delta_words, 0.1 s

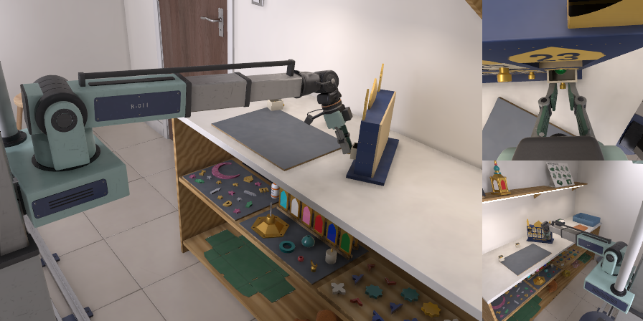R 345 714 1362, 39 91 -17, -41 0 -91, 19. Base. Camera 801, 0 49 87, 100 -1 0

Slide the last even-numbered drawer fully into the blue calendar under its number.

R right 16 near 7 B500500500
